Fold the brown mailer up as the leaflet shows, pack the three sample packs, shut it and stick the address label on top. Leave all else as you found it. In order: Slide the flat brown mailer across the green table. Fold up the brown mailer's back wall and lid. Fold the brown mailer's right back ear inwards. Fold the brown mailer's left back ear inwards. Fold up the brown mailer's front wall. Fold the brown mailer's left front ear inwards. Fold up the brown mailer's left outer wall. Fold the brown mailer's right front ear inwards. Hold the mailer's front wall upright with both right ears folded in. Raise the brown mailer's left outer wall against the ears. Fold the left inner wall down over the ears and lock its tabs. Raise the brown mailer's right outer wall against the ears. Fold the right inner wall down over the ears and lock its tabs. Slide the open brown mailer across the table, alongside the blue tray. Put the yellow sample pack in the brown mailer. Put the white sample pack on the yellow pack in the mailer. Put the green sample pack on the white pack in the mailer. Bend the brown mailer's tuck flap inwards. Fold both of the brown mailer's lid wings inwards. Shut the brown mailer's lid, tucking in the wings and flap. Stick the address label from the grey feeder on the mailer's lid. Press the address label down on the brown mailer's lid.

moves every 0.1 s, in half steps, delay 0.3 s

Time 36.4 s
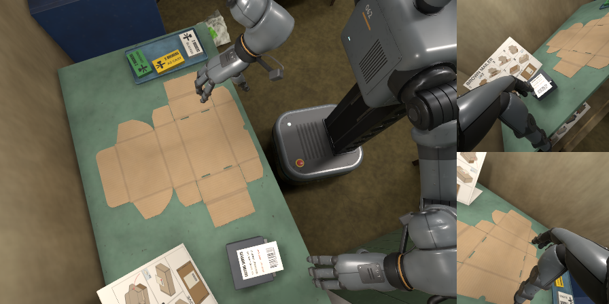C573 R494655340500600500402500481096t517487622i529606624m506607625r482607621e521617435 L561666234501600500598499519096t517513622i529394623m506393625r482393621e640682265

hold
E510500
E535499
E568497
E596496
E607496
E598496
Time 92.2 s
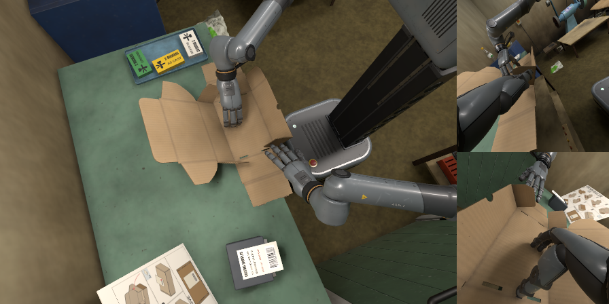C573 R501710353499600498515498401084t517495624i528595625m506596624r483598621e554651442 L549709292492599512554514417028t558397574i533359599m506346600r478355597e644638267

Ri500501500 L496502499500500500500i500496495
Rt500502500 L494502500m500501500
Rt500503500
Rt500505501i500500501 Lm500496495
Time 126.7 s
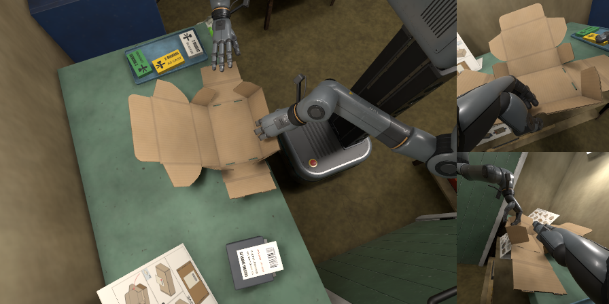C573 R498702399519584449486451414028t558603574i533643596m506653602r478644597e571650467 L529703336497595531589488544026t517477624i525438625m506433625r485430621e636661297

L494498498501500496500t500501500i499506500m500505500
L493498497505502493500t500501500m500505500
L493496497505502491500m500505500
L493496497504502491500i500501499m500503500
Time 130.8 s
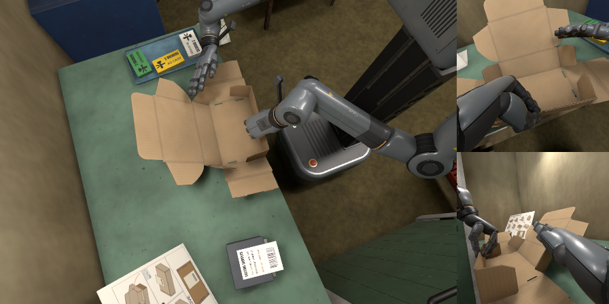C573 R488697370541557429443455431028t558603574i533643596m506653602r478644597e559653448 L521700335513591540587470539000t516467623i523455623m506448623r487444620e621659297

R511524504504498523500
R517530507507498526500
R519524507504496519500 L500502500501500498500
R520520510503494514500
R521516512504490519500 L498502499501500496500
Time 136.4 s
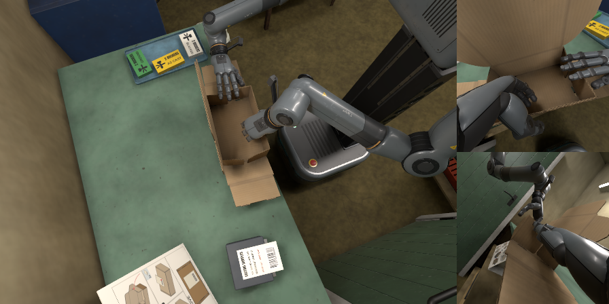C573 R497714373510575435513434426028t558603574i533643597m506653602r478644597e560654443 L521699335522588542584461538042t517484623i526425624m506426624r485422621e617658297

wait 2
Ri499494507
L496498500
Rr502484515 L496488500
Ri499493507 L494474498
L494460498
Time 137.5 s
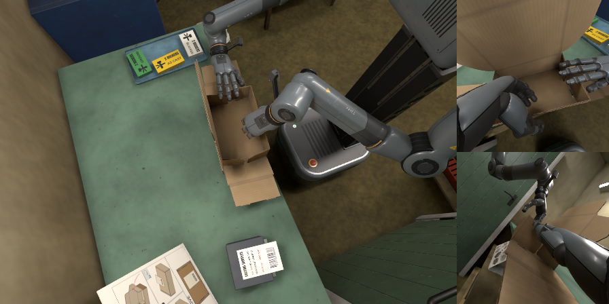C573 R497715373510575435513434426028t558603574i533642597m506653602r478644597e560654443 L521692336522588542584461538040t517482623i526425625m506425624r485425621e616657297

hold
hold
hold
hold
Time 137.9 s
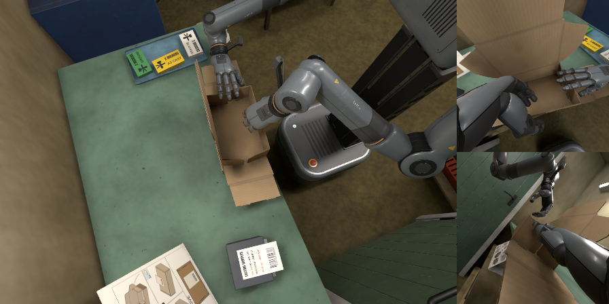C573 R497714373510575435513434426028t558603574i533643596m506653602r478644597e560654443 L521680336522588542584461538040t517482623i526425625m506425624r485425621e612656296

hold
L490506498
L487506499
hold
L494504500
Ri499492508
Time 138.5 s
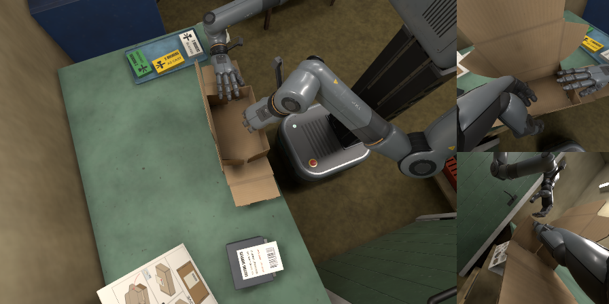C573 R497714373510575435513434426028t558603574i533643596m506653602r478644597e560654443 L521681336522588542584461538040t517482623i526425625m506425624r485425621e612656296

hold
L497504497500504500500
Rr502484514 L510504487494524504500
L525504475488544508500
L531504471487552512500
Rr502484514 L532504472487554510500
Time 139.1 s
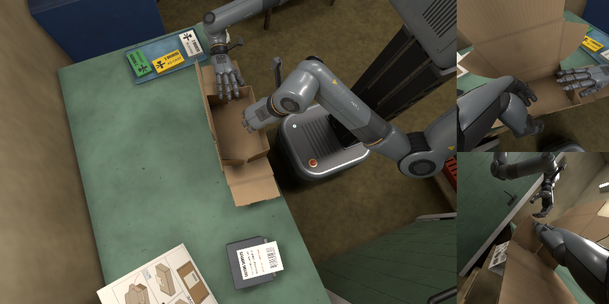C573 R497714373510575435513434426028t558603574i533642597m506653602r478644597e560654443 L521681336522588542584461537040t517482623i526425625m506425624r485425621e612656296

Rr502485514 L532504472486554509500
L534506468486554509500
L542512454487552512500
L551516436487548516500
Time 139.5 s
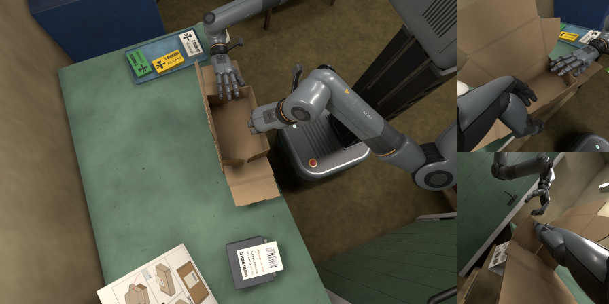C573 R497714373510575435513434426028t558603574i533642597m506653602r478643598e560654443 L528681330527593524595470508040t517482623i526425625m506425624r485425621e618653287

L562520417486546518500
L567528406488542521500
Ri499494507 L565544405498532527500
L562560408511524532500
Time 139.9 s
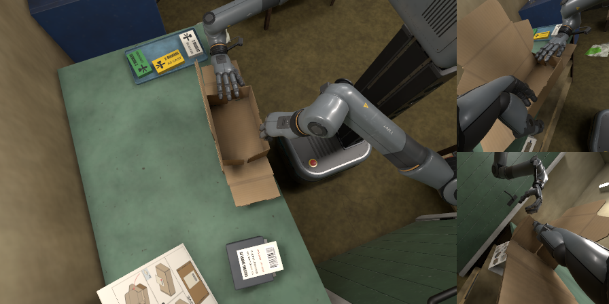C573 R497715373510575435513434426028t558603574i533642597m506653602r478644597e560654443 L538683319523597504594479474040t517482623i526425625m506425624r485425621e630648277

Ri499494507 L558572411517520533500
L553576413521516534500
L547582419522512532500e553472508
L542584424521506530500e531516529
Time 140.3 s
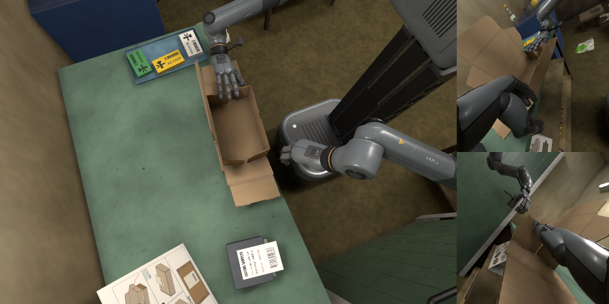C573 R497715373510575435513434426028t558603574i533643596m506653602r478644597e560654442 L553691299503600499587497451040t517482623i526425625m506425624r485425621e657637270

L524558454514504520500e516530530
L507522483505502508500e504516512
L496504500
hold
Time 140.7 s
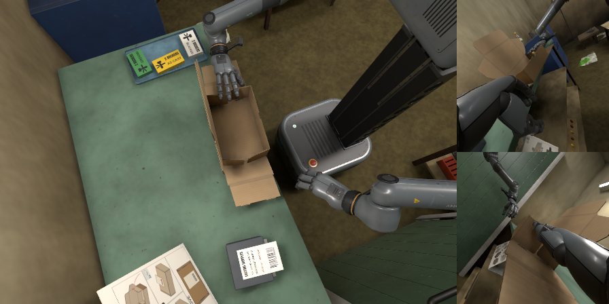C573 R497714373510575435513434426028t558603574i533643596m506653602r478644597e560654442 L564707282479597515579526445040t517482623i526425625m506425624r485425621e670632272

hold
Rr502485515
hold
Rr502485515 L496500500
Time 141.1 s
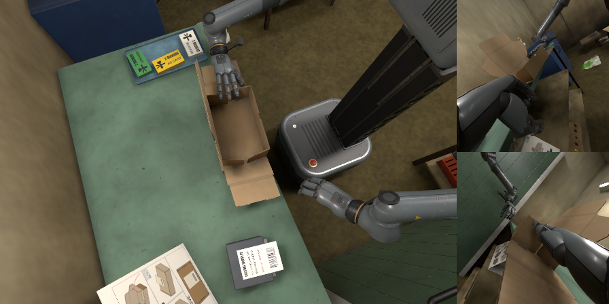C573 R497714373510575435513434426028t558603574i533643596m506653602r478644597e560654443 L565710280475595517578530445040t517482623i526425625m506425624r485425621e671634274

Rr502486514
hold
Ri499492508
hold
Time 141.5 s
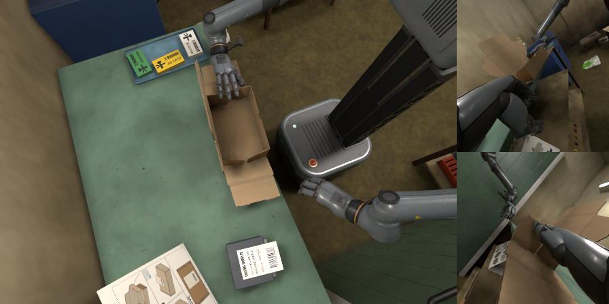C573 R497714373510575435513434426028t558603574i533643596m506653602r478645596e560654443 L565710280475595517578530445040t517482623i526425625m506425624r485425621e671634273

Lt502499501i500498500
Lt522490500i501485500m500491502r500497501
Lt545468490i504462493m500474503r498481502
Lt550448473i506447482m500441491r496458495
Rr502485514 Lt528436459i505454477m500439482r495444483
Lt497443460i503473482m500454476r496457480
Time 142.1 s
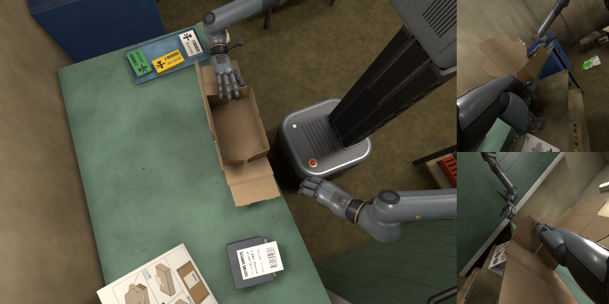C573 R497714373510575435513434426028t558603574i533642597m506653602r478645596e560654443 L565710281475595517578530445043t531477624i527416625m506420626r485423621e671634273

Rr502486513 Lm500479484
Rr502484514 Lt488486491i501493492m500492491r499491491
Lt492495498m500496496r499493493
Ri499494507 L494512489500500500500t496498499
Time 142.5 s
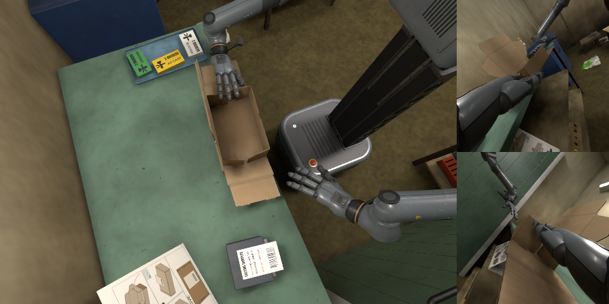C573 R497715373510575435513434426028t558603574i533642597m506653602r478644597e560654443 L565710281475595517578530445032t569406580i533363603m506353608r479365606e671634273

Ri499494507r502484514 L488532465501496503500
Ri499494507r502484514 L477546448503494503500t499499499r500499499
Rr502484514 L461542451503496503500
Rr502484514 L447526460
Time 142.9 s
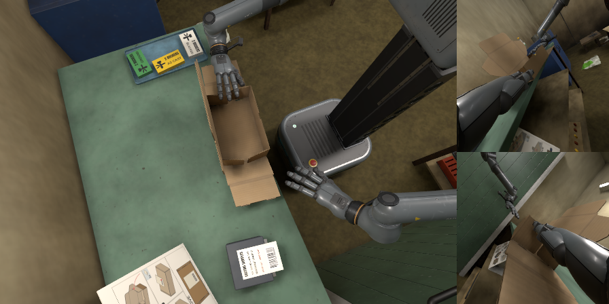C573 R497714373510575435513434426028t558603574i533643597m506653602r478643597e560654443 L565711279475595517578531445029t558397575i533358596m506347601r478357598e671634274

L436504473500502500500
L436480482500508500500
L446458490500518500500
L457446496499524497500m500499498
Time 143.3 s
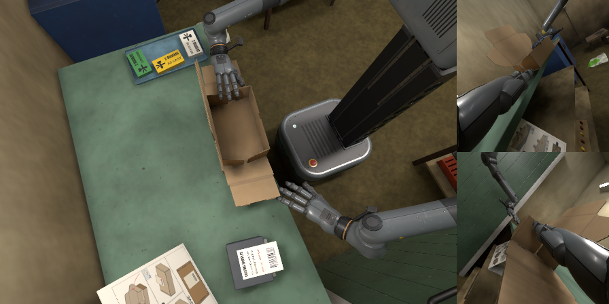C573 R497714373510575435513434426028t558603574i533643596m506653602r478643598e560654443 L557718269472594519578534448028t558397574i533358596m506347602r478356597e661642275

R501532503r502485514 L456442502498528499500i500501501m500499498
L454446508500532500500m500500499
L450450513501532498500i500501501e433482478
Rr502486513 L449456521501532498500i500499500m500500501
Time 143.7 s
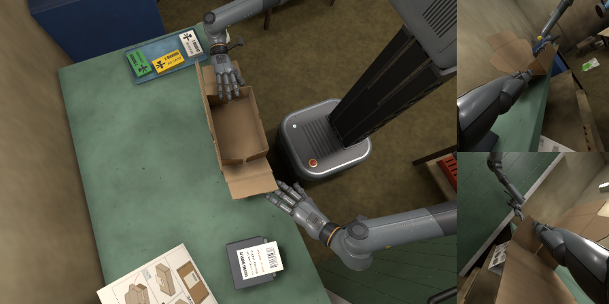C573 R497714373510575435513434426028t558603574i533643596m506653602r478643598e560654443 L547708268475594522570533437028t558397574i533358596m506347601r478356597e650641271

Rr502487513 L446464528503530499500i500499500
L445470537504530501500i500499499
L444474540504530501500m500499498
L450478534504524501500m500499499
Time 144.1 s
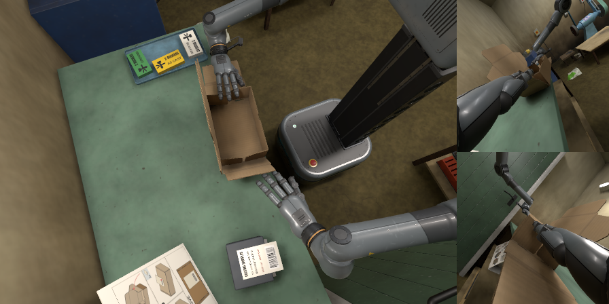C573 R497714373510575435513434426028t558603574i533643596m506653602r478644597e560654443 L537697272480594528553534422028t558397574i533358597m506347601r478356597e637638267

L469490518503514499500m500499498
hold
Lm500501501
Lm500498498
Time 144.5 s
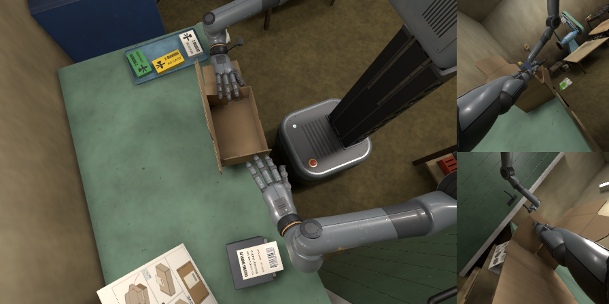C573 R497715373510575435513434426028t558603574i533643596m506653602r478645596e560654442 L527692279485593534536537415029t558397574i533357596m506346601r478356597e621637268

hold
Lm500499498
Ri499492507 L494504500m500499498
hold
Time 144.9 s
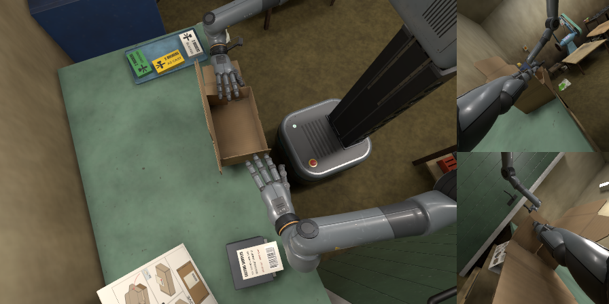C573 R497715373510575435513434426028t558603574i533643596m506653602r478645596e560654442 L527692279486593535536537414028t558397574i533357596m506348603r478356597e619637269

Ri499493507 Lm500500499
hold
Lm500500501
Rr502485515
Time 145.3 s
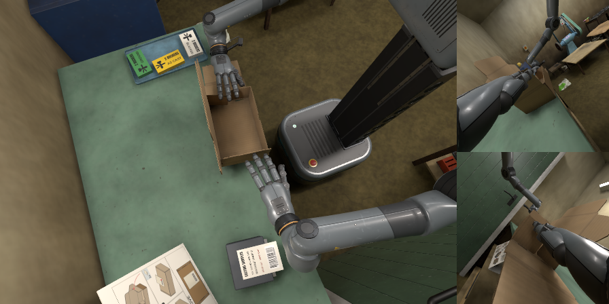C573 R497715373510575435513434426027t558603574i533641597m506653602r478645596e560654442 L527692279486593534536537414028t558397574i533357596m506347601r478356597e619637269

Lt506504502i500503504m500502502
Lt521526516i499508510m500509508r500504504
Rr502485514 Lt518556534i497523520m500525517r501512511
Lt489582545i496531522m500537519r503527520
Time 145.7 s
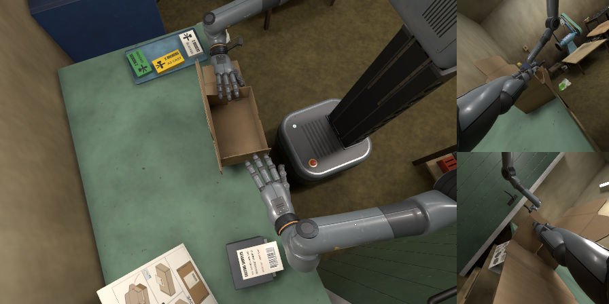C573 R497715373510575435513434426028t558603574i533642597m506653602r478645596e560654442 L527692279486593534536537414029t559397574i533357596m506347601r478356597e619637269

Ri499494507r502485514 Lt444591534i497524515m500531513r502524516
Ri499494507r502484515 Lt446563516i499513506m500521506r502523512
Ri499493508 Lt461535500r501514505
Ri499493508 Lt485514497r501508503
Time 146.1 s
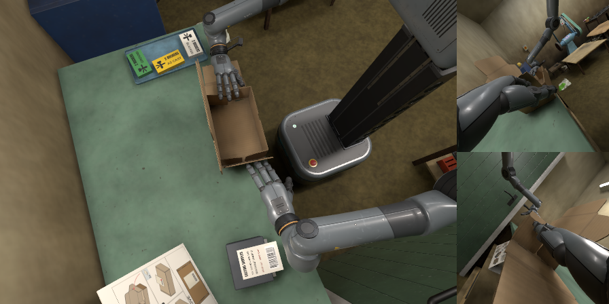C573 R497715373510575435513434426028t558603574i533642597m506653602r478644596e560654442 L527692279486593534536537414063t570462615i530387620m506379621r480375613e619637269

Lt492506498
hold
Lt498498500i500499500m500502500r500502500
L488496508502502501500t500493502i500505500m500508500r501507500
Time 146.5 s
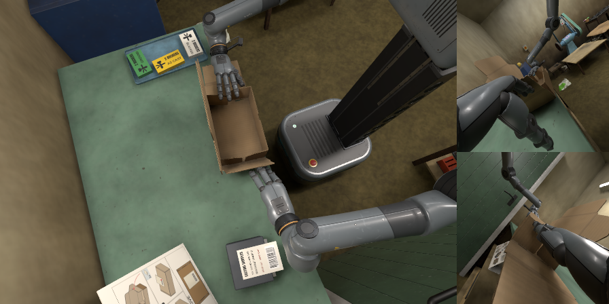C573 R497715373510575435513434426028t558603574i533643596m506653602r478644597e560654442 L527692279486593534536537414096t520512622i529397625m506392625r482393621e619637269

L478488519504504501500t500488502i499511500m500512500r501512500
L470482527504506501500t500486502i499511500m500512500r501512500
Ri499492508 L471482530504506500500i499510500m500512500r501512500
L471482530506508500500t500494500i499511500m500512500r501512500
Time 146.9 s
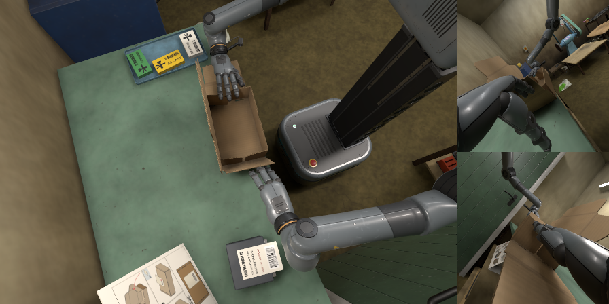C573 R497714373510575435513434426028t558603574i533643596m506653602r478644597e560654442 L526691281485592535535538414093t517509623i528401625m506398625r482398621e618637269

L472482528506508500500i499510500m500512500r501512500
Ri499493507 L470482527506506502500t500498498i500504500m500505500r500505500
L470482527506506502500t500492499i500503500m500504500r500504500
Ri499493507r502485514 L469482529506506502500t499500500i500501500m500501500
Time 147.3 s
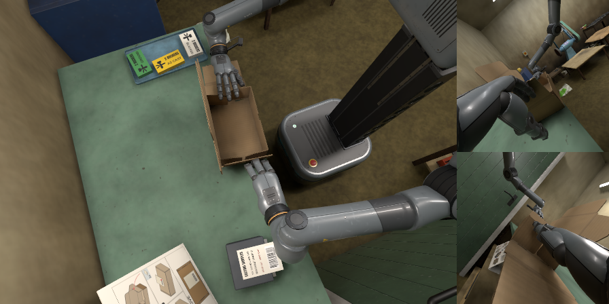C573 R497714373510575435513434426028t558603574i533642597m506653602r478644597e560654442 L521686287486591540530542414064t517496625i527416625m506414625r484414621e613637270

L471484530504506500500t500491500i499507499m500504499
Ri499493507 L475492535501504498500t501480498i499513498m500506498
L479502543494502498500t502470495i499516497m500508498e492500503
L483514549488500498500t500502500i501494501m500497501e497502503
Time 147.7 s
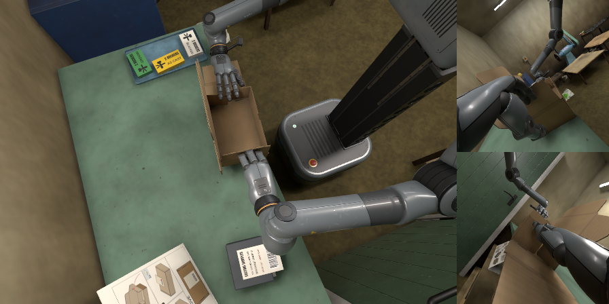C573 R497715373510575435513434426027t558603574i533641598m506653602r478644597e560654442 L516682293487589544526546415056t517493624i527420625m506420625r484419621e608636273

L485522550484500496500m500493502
Ri499494507 L484530547483500495500m500491502
Ri499494507 L484538541479500494500m500494501
Ri499494507 L488550532475500492500i500496500m500499500
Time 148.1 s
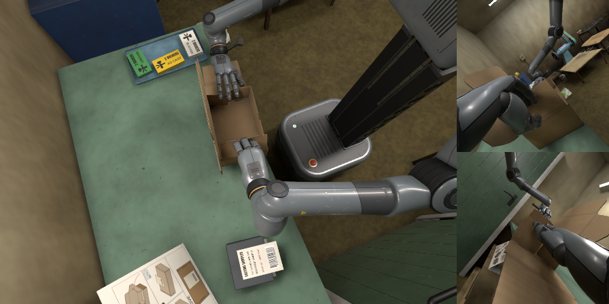C573 R497715373510575435513434426027t558603574i533641598m506653602r478644597e560654442 L512682302489591539525541412034t518476623i526427624m506425624r484420621e605636274

Ri499495506 L489556522472500494500m500501500
L490560513472500494500i500497500m500502500
Ri499494507 L492562510475500492500i500499500m500502500
Ri499494507 L493564506475500492500m500501500
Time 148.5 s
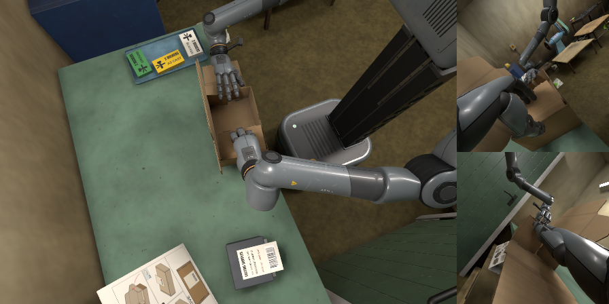C573 R497715373510575435513434426028t558603574i533643596m506653602r478644597e559654442 L511691309494597524526524407051t517487624i526421625m506418625r484420621e603637277

Ri499493508 L493560506475500492500i500501500m500501500
L493542502483500495500
L494520500
hold
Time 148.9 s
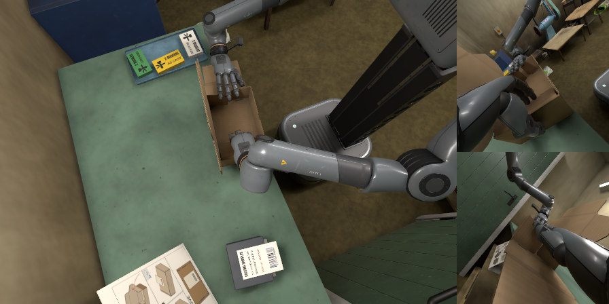C573 R497715373510575435513434426029t558603574i533644595m506653602r478644597e559654442 L510703311499600505527505404051t517487624i527419625m506419625r484420621e599638280

hold
Ri499492509 L496504494t500495500i500505500r500505500
L497504492m500501500
L497504490502498501500t500495500i500500499m500501500r500505500
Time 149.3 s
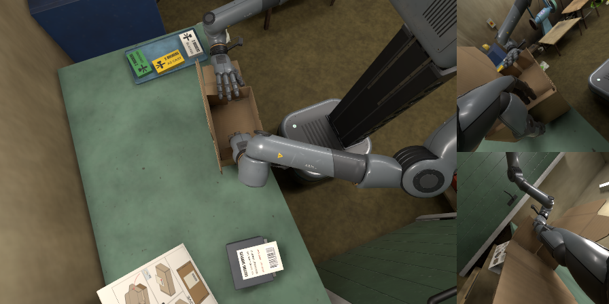C573 R497715373510575435513434426029t558603574i533644595m506653602r478644597e559654442 L510707311500600500527500404051t517487624i527419625m506420625r484420621e598638282

L497504490504498501500t500496500i500498500m500500499r500499500
L495504490504500500500t500496500m500499500r500499500
L495504490t500496500
Rr502486514 L495504492503500499500t500496500
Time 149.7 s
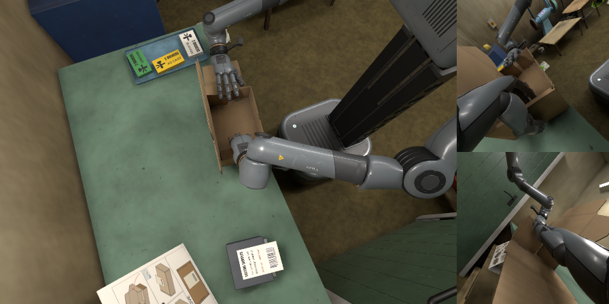C573 R497714373510575435513434426029t558603574i533644595m506653602r478644597e559654442 L511707310499600501527501404045t517482624i526421624m506420625r485423621e598638281

Ri498492508 L497504490502500501500t500496500r500501500
L497504490502500501500
Rr502486514 L495504490504500500500t500497500r500501499
Ri499493507r502485514 L495502490506500500500t500497500
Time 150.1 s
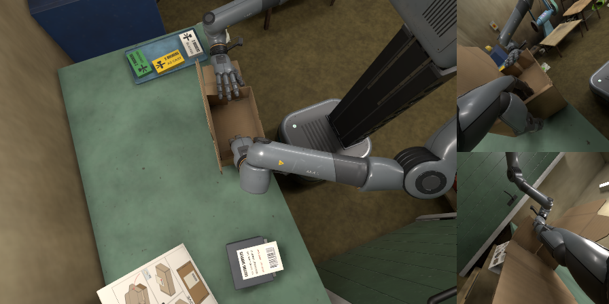C573 R497714373510575435513434426029t558603574i533644596m506653602r478645597e559654442 L511707308499600503527503404043t517478624i527419625m506418625r484420621e598638281

Ri499493507 L497498492508500501500t500497500r500501500
L498498493510500502500t500497500
Ri499493507r502485514 L497500492510500502500t500497500r500501500
Ri499493507r502485514 L497502492510500502500r500501500
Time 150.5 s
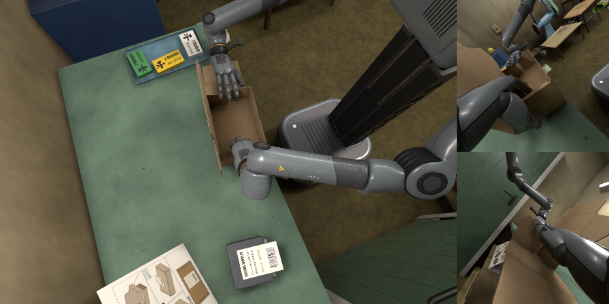C573 R497715373510575435513434426028t558603574i533642597m506653602r478645596e559654442 L511707307498600506527507404039t517474624i527419625m506418625r484420621e599638281

L496500494510498502500t500498500
Ri499493507 L497500492510498502500t499497500r500501500
L497500492510500502500
Ri499494507 Lt500497500r500501500
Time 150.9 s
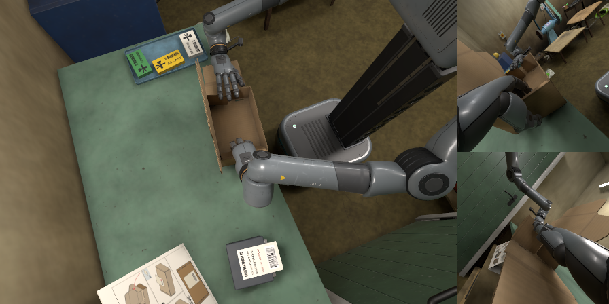C573 R497715373510575435513434426027t558603574i533641598m506653602r478644597e559654442 L511706306496599514526514405036t517471624i527419625m506418625r484419621e599639281

Ri499494507 Lt500497500i500500499m500501500r500500499
Ri499494507 Lt500497500
Ri499495506 Lt500497500
Ri499495506 Lt500497500i500501501
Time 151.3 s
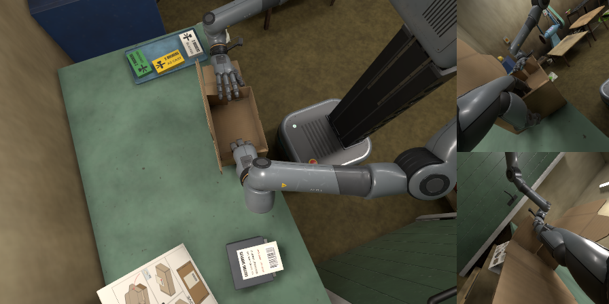C573 R497715373510575435513434426028t558603574i533642597m506653602r478644597e559654442 L511705306495598519526520406033t517467624i527419625m506418625r484418621e600639281

L496504499502500501500t500497500i500501501
Ri499494507 Lt500497500
Ri499494507 Lt500496500
Ri499494507 Lt501493497i500505499m500504499r500501500
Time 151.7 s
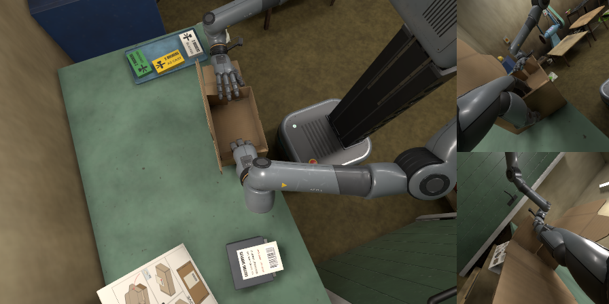C573 R497715373510575435513434426029t558603574i533644595m506653602r478644597e559654442 L511705306495598519526520406030t517464624i527418625m506417625r484418621e600639281

Ri499494507 L496504500t502482492i499512498m500507498r500503500
Ri499494507 L495504502t504473486i499518497m500511498r500505500
Ri499494507 L494502504501500498500
Ri499493507 L493502508t504477489i499514498m500508499r500504500
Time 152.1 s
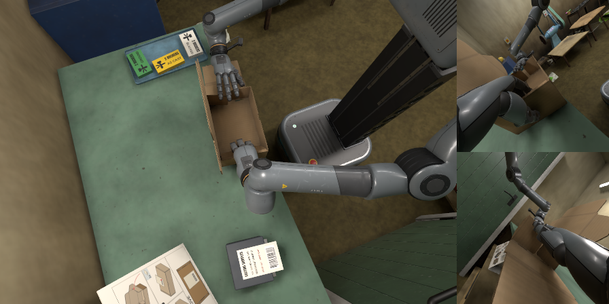C573 R497715373510575435513434426029t558603574i534644595m506653602r478644597e559654442 L512705305494598520526520406026t517461623i527420625m506418625r484418621e600639281

L493500508r500504500
Ri498492508
L493500506502500501500r500504500
Ri499493507 L493500506
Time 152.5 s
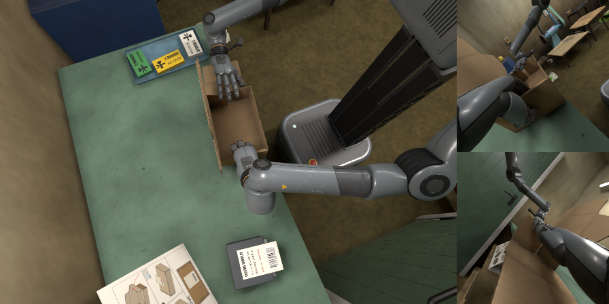C573 R497715373510575435513434426028t558603574i533643596m506653602r478644597e559654442 L512706305495598520527520406018t516458622i526424624m506423624r485422621e600639281

Ri499494507 L493500506504500500500
Ri499494507 L493500506
Ri499494507 L493500506
L493498506502500501500
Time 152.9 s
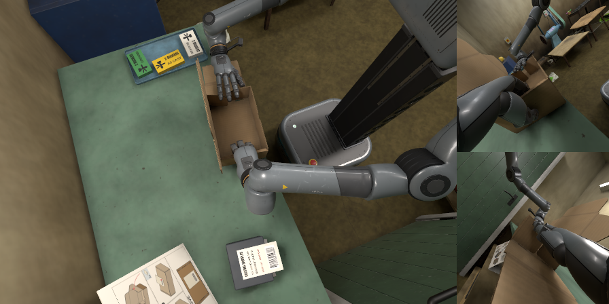C573 R497715373510576435513434426028t558603574i533641597m506653602r478644597e559654442 L512705305494598520527521406018t516458622i526425624m506423624r485422621e600639281

L493498506504500501500
hold
hold
L493502506506500500500
